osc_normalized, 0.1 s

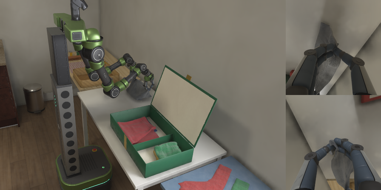R 628 -79 173, 9 -1 -100, -99 10 -9, 1, tips 0 -5 145, 12 10 148, -12 16 144. L 607 194 172, 7 0 -100, 95 29 7, 0, tips 0 9 145, 12 -6 146, -12 -6 146. Base. Camera -389 -1829 1185, 42 77 -47, 89 -46 5

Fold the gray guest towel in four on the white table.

[-0.018, -0.001, 0.071, -0.001, -0.020, -0.013, 1.00, 0.000, 0.000, 0.000, 0.000, 0.000, 0.000, 0.000, 0.000, 0.000, 0.000, -0.005, 0.070, 0.007, -0.023, -0.006, 1.00, 0.000, 0.000, 0.000, 0.000, 0.000, 0.000, 0.000, 0.000, 0.000, 0.000, 0.000, 0.000]
